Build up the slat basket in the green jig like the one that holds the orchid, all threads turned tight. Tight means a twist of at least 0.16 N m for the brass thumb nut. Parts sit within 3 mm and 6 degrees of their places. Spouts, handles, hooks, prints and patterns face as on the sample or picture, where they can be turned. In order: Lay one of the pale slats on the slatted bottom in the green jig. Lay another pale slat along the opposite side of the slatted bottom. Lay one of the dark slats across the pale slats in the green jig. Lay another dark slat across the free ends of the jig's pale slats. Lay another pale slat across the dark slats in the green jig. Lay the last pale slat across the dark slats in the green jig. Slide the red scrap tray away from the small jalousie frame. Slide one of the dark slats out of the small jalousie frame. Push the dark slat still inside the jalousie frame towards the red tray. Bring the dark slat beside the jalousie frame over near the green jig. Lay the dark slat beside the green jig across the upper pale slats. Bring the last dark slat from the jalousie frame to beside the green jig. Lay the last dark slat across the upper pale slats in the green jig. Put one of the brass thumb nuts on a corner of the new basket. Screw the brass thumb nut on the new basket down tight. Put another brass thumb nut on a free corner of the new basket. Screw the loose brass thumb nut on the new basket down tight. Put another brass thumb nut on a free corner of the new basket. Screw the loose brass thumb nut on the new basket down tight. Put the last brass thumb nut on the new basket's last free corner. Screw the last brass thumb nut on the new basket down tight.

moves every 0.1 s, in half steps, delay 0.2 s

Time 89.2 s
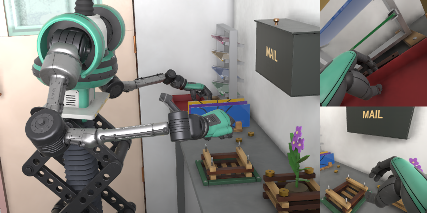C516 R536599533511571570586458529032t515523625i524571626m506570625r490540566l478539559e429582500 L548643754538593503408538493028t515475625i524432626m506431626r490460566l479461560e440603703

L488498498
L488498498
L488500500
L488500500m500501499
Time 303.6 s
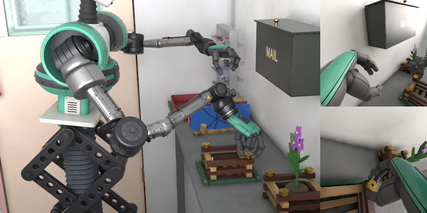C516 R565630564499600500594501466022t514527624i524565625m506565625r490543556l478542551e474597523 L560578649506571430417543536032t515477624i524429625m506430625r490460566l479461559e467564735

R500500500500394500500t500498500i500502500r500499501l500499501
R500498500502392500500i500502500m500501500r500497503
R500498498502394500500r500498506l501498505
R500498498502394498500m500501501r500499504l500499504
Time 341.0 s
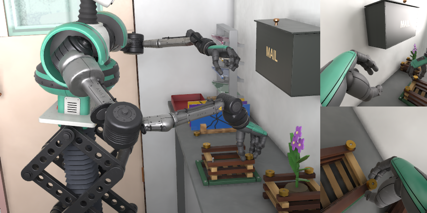C516 R565632563499600499561502579026t515526624i524566625m507567625r490541559l479540554e476581509 L560578648506571430417543536032t515477624i524429625m506430625r490460566l479461559e467564735

R500496500502444500500t500504500i500497500m500496500
Rt500499500m500499500l500500501
R498498500500496498500t501504499i499496499m500498499
R498498500t501509497i499494498m500496498r500500497l500500498
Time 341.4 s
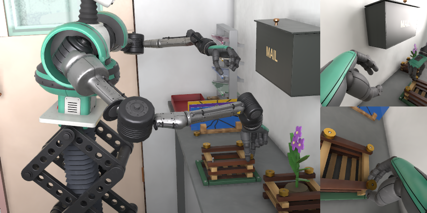C516 R566631563499600500532501595021t515528625i524564626m507564626r490540566l479539559e482580514 L561578649506571430417543536032t515477624i524429625m506430625r490460566l479461559e467564735

R500498498500502500500t501512497i499493498m500495498l501500497
R500498498500526500500
R500498500500560500500i499493498m499494498r500500497l501501497
R498500500500584500500e454514470
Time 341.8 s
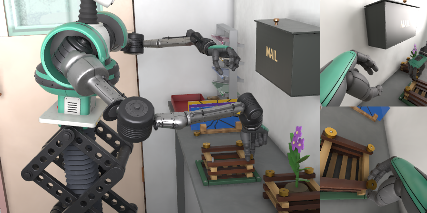C516 R566631563499600499539501592018t515530624i524563626m507564625r490540563l479539557e481581513 L560578649506571430417543536032t515477624i524429625m506430625r490460566l479461559e467564735

R498500502500596500500r500500497l500500498e452540494
R500500500500606500500m500494498r500500497l500500498e459560519
R500500500500610500500
R500500500498612500500r500501497l500501498
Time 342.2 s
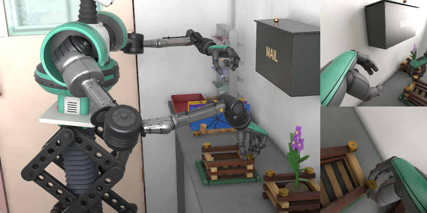C516 R565631563499600500588501548018t514530624i524563626m506564625r490540560l479540554e471588511 L560578648506571430417543536032t515477624i524429625m506430625r490460566l479461559e467564735

R500500498498612500500
R500500498498604500500
R498500498498590500500t502509498i498495499m500495498r500501499l500501499
R498498498498562500500t501504499i499497499m500498499
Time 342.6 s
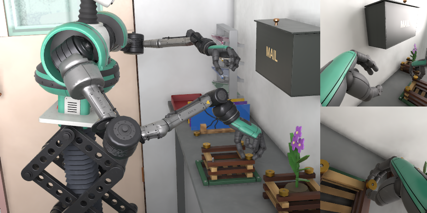C516 R566631564499600500596501471018t515530624i524562625m506564625r490541557l478541552e473596522 L560578649506571430417543536032t515477624i524429625m506430625r490460566l479461559e467564735

R498498500498528500500t499500500i500500499m500501500r500500501l500500501
R498498500500488500500t499499500i500501500r500499501l500499501
R498498498500450502500t499498500i500502500m500502500
R500500498500424500500t500498500i500502500m500502500
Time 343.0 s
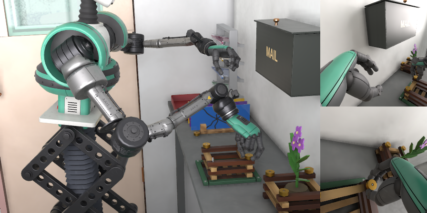C516 R565631564499600500589500454021t515528624i524564626m507565625r490541558l478541553e475598527 L560578648506571430417543536032t515477624i524429625m506430625r490460566l479461559e467564735

R500500500500410500500t500497500i500503500m500504500
R498498502502404500500
R500498500502404500500
R500498500502404498500i500501500r500500501l501500501
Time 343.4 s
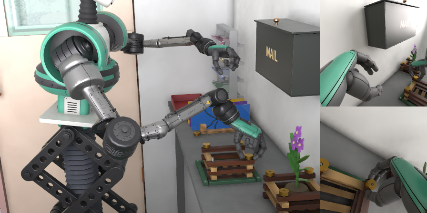C516 R565631563498600499600502507026t515526624i524567626m507568625r490540558l478540553e471593516 L560578648506571430417543536032t515477624i524429625m506430625r490460566l479461559e467564735

R500498500502404498500i500502500r500500502
R502498500502404500500l501499502
R502498498504404501500t500501500i499497500m500498500r500500506l500499506
R500498500504412499500t500505500i499493500m500499500r500500507l500499506
